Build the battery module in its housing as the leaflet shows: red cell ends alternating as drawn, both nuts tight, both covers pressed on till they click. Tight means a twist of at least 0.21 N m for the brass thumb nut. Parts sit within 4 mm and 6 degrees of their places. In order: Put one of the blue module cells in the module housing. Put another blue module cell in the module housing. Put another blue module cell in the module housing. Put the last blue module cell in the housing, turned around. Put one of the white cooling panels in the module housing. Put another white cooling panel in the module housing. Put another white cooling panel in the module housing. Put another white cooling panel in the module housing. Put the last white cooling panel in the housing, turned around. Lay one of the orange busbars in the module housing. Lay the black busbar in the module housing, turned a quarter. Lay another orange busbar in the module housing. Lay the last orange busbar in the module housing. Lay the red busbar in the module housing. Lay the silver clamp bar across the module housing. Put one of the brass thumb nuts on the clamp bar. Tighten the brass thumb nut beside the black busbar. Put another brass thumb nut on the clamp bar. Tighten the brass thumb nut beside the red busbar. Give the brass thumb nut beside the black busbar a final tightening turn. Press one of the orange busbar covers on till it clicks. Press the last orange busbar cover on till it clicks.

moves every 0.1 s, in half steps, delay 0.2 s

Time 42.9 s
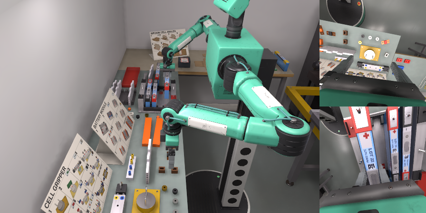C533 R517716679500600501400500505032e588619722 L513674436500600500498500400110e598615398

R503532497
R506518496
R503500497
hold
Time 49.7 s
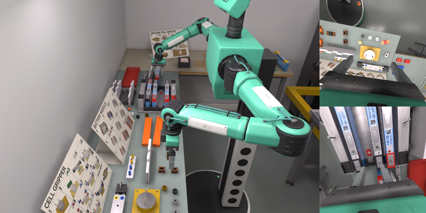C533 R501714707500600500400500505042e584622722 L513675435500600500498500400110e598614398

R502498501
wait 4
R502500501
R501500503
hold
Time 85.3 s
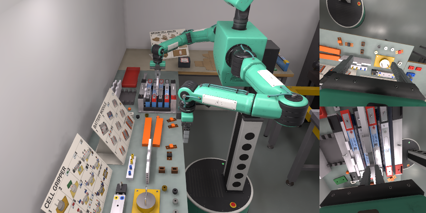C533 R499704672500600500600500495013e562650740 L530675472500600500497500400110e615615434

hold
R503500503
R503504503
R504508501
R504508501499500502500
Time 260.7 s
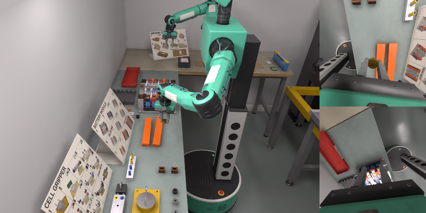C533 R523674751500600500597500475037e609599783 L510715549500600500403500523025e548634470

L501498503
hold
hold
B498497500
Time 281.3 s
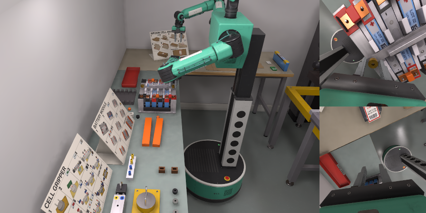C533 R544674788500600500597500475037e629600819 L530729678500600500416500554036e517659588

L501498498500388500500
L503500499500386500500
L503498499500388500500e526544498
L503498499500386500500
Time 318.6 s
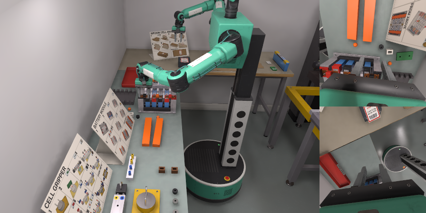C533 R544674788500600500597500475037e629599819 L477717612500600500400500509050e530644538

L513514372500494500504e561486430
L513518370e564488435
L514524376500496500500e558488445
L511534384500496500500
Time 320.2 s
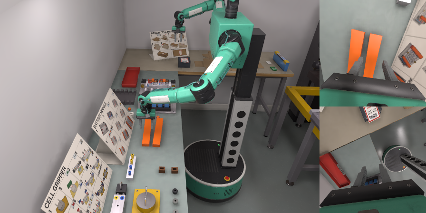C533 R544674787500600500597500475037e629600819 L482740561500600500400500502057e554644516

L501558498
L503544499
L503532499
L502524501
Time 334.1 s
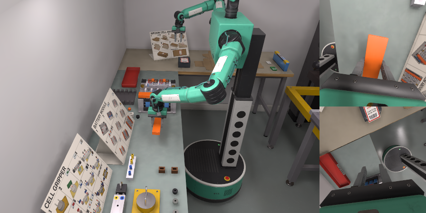C533 R544674787500600500597500475037e629600819 L499728562499600499401499512045e566638508

L488436595501536498500
L487462609501542498500
L486476618500544500500
L488482618502544501500
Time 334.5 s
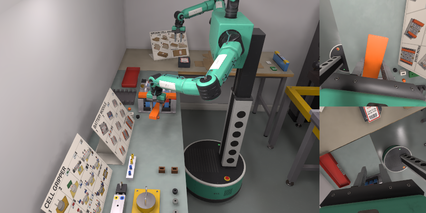C533 R544674787500600500597500475037e629600819 L496715581500600500407500536045e556637513

L490482615502544501500e424514565
L491484604502540501500e430508565
L493486586502534501500e443506559
L493488567502526501500
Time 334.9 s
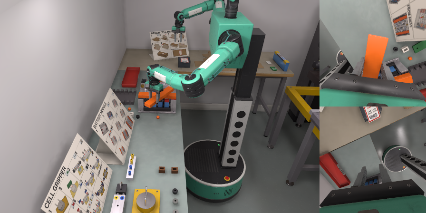C533 R544674788500600500597500475037e629600819 L493711605500600500422500563045e540640526

L496492545502518501500
L499494527500512500500
L500496513
hold
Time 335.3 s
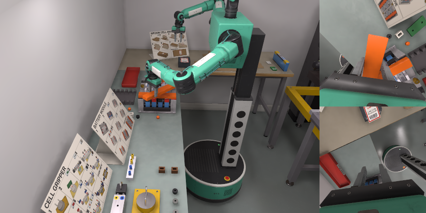C533 R544674788500600500597500475037e629599819 L492710616500600500433500574045e533641534

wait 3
L503498497
hold
L503500497
hold
hold
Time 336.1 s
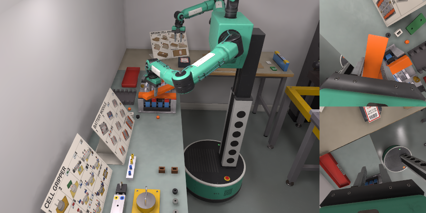C533 R544674788500600500597500475037e629599819 L491710617500600500433500574045e532641534

hold
B500496500
B500485500
B500471500
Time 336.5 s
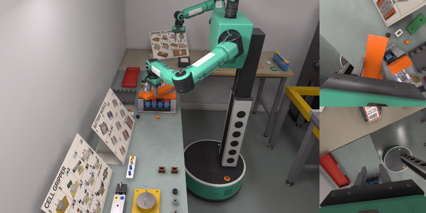C533 R544674788500600500597500475037e629599819 L491710617500600500433500574045e533641535

B501458500
B501448500
B501444500
B501447501
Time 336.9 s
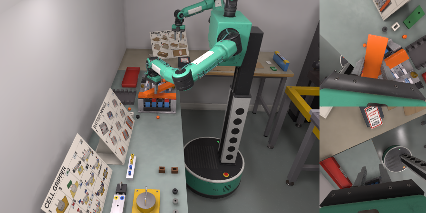C533 R544674804500600501597500475037e630599835 L492710633500600500433500574045e533641551

B501455500
B500466500
B500483500
hold
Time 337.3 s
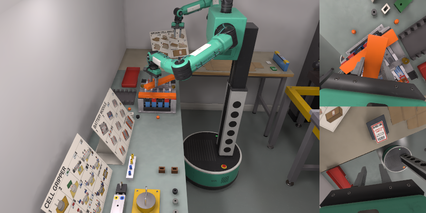C533 R545674825500600500597500475037e630600855 L492710654500600499433500574045e534641570

L501498490
hold
hold
hold
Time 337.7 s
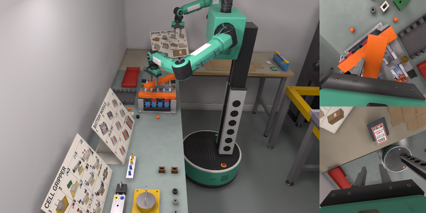C533 R544673824500600501597500475037e630600856 L492710653500600500433500574045e534641571

hold
hold
hold
L503498499500502500500
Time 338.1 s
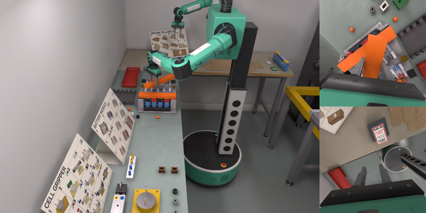C533 R545674825500600500597500475037e630599856 L492710654500600500433500574045e534641571

L499498523500510500500
L496498551500520500500
L492500582500530500500
L490500602500538500500
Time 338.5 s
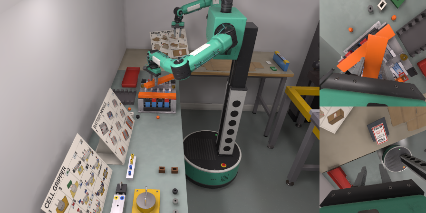C533 R545674824500600500597500475037e630599856 L492710657500600500437500578045e532642573

L488500612502542501500
L486500611502544501500
L488502612502544501500e457500606
L488506612502544501500
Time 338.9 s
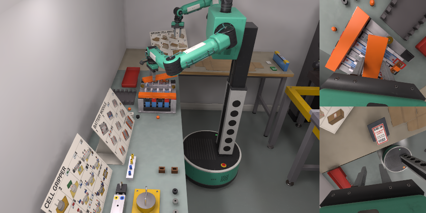C533 R544674825500600500597500475037e630599856 L488710682500600500465500594045e520644595

L489516604501540503500
L490526596501536503500
L494538570502528501500
L498546539500518500500
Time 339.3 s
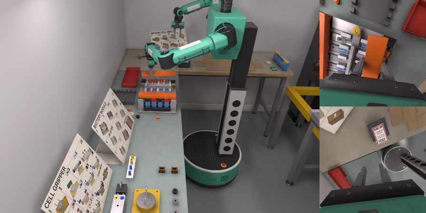C533 R544674825500600500597500475037e630599856 L485713702500600500491500600045e515645612

L499542515
L501530503
L503516497
hold
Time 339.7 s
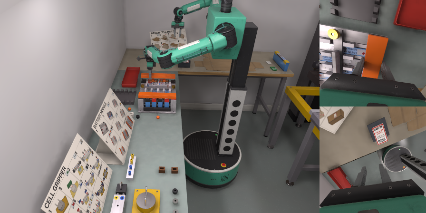C533 R544674825500600500597500475037e630599856 L484722710500600500503500600045e514649624

hold
hold
hold
hold
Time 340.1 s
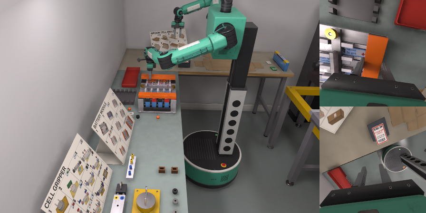C533 R545674825500600500597500475037e630599856 L484724710500600500502500600045e514650624

L501496498
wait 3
L503500499
L504504499
L506508500501500498500
L506508500
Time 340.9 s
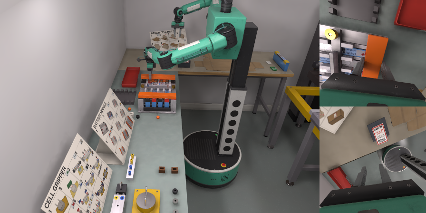C533 R545674825500600500597500475037e630599856 L484724711500600500502500600045e514651624

L504508499
L504510499500502500500
L503510499
L503508499
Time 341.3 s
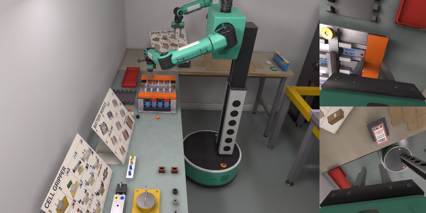C533 R545674825500600500597500475037e630599856 L485727711501600500503500600045e515652625

L503508499
L503510497
L503510497
L503510499
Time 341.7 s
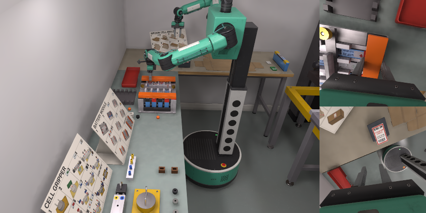C533 R545674825500600500597500475037e630599856 L485729711501600500503500600045e515653626

L503508499
L503508499
L503508499
L503498499500500500500
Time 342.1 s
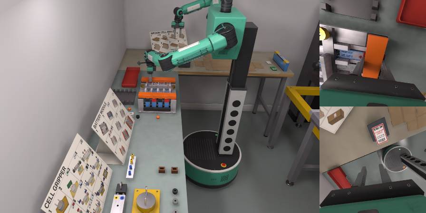C533 R545674825500600500597500475037e630599856 L485731711501600500503500600045e516654626

hold
hold
hold
hold
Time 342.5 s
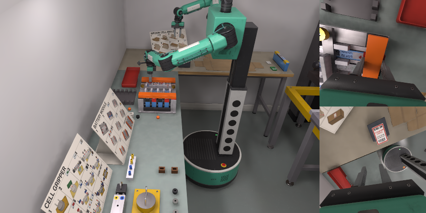C533 R544674825500600500597500475037e630599856 L485731711501600500503500600045e516654626

hold
L503496499
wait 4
L503496499500500500514
L503496499500500500512
hold
hold
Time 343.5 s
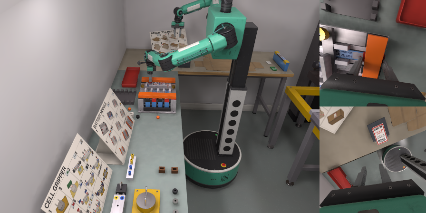C533 R545674825500600500597500475037e630599856 L485731711500600500503500600059e516654626

hold
hold
L503484497
L503460497
L503432492
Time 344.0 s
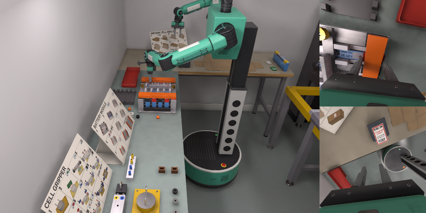C533 R544674825500600500597500475037e630599856 L485730711501600500503500600057e515654626

L505408485
L510396470
L518396453
L521408442500500500500e497452438
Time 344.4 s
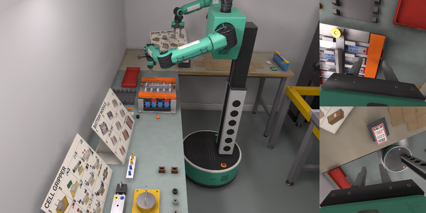C533 R544674825500600500597500475037e630599856 L486712708500600500503500600057e513646620

L521416437e501456439
L518434445500500500500e504466449
L518448453e506474458
L513462466
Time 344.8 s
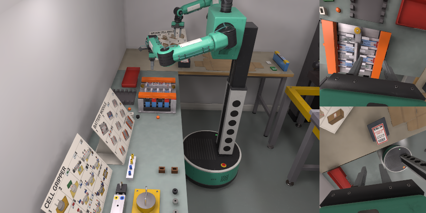C533 R545674825500600500597500475037e630599856 L490695697500600500503500600057e514637607

L509476478
L505486485
L504490489
L504492493
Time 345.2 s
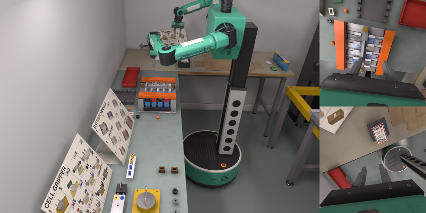C533 R545674825500600500597500475037e630599856 L491689692500600500503500600057e515634602

L504496495
hold
hold
hold
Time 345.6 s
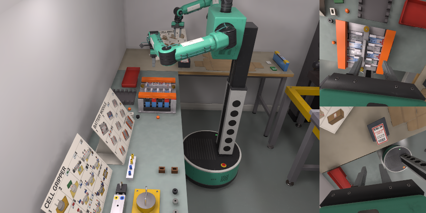C533 R545674825500600500597500475037e630599856 L492688691500600500503500600057e515633601

hold
hold
hold
hold
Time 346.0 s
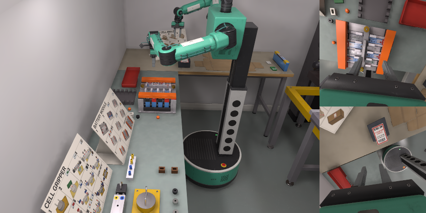C533 R544674825500600500597500475037e630599856 L492688691500600500503500600057e515633601

hold
hold
hold
hold
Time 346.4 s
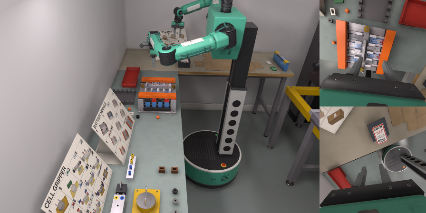C533 R545674825500600500597500475037e630599856 L492688691500600500503500600057e515633601

done
